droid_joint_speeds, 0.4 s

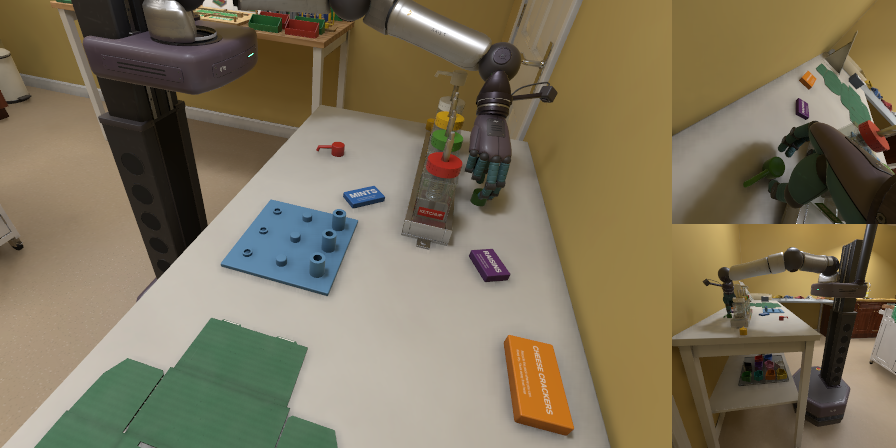R joints -33 93 -76 48 46 65 76, 720 -10 900, 0 0 -100, 17 -98 0, 43, tips 15 18 124, 23 76 125, 6 76 126, -10 40 66, -22 39 59. Torso joints 784. Base. Camera 582 -708 1289, -18 76 -63, 96 28 7

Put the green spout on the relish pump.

[-0.01, 0.05, 0.01, -0.01, -0.01, -0.04, 0.05, 0.55, 0.000, 0.000, 0.000, 0.000, 0.000, 0.000, 0.000, 0.000, 0.000, 0.000, 0.000, 0.000, 0.000, 0.000, 0.000, 0.000, 0.000, 0.000, 0.000]
